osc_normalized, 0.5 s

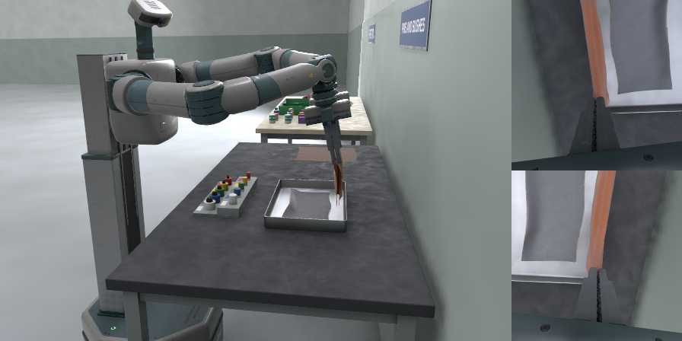R 750 -307 196, 21 0 -98, 98 -1 21, 2. L 753 -105 196, 21 0 -98, -98 0 -21, 2. Base. Camera 737 -1614 534, -16 95 -28, 99 17 -1

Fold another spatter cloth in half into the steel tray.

[0.003, -0.008, -0.005, 0.000, 0.000, 0.000, 0.99, 0.002, -0.007, -0.003, 0.000, 0.000, 0.000, 0.99, 0.001, 0.000, 0.000]
